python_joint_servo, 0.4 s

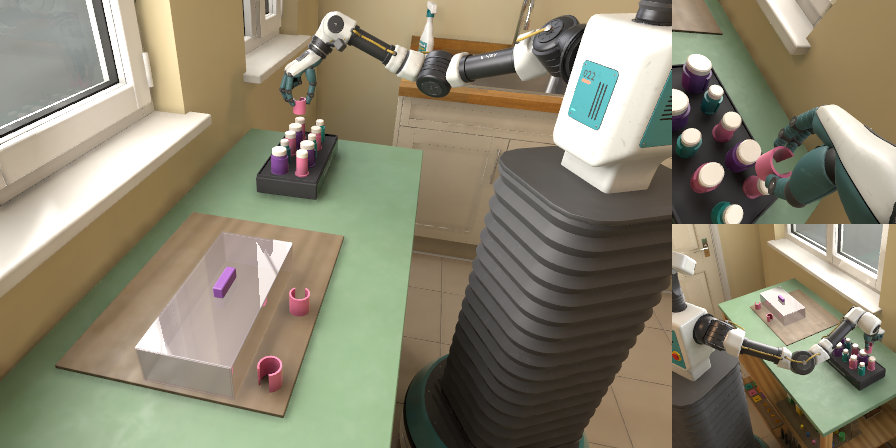R joints 39 56 68 60 -80 -23, 506 -608 181, 0 1 -100, 100 9 0, 31, tips 16 23 124, 24 69 126, 7 70 125, -10 43 56, -22 42 51. Torso joints 378. Base. Camera 765 675 616, -24 -80 -55, -96 26 5
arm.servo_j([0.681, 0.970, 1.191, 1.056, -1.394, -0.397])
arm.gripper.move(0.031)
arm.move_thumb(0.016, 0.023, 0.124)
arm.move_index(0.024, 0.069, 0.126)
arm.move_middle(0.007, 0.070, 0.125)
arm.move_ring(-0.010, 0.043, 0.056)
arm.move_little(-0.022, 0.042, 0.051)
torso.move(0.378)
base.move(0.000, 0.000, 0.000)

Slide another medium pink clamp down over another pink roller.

arm.servo_j([0.677, 0.980, 1.111, 1.045, -1.340, -0.426])
arm.gripper.move(0.017)
arm.move_thumb(0.017, 0.034, 0.122)
arm.move_index(0.023, 0.061, 0.124)
arm.move_middle(0.006, 0.065, 0.124)
arm.move_ring(-0.010, 0.042, 0.056)
arm.move_little(-0.021, 0.042, 0.051)
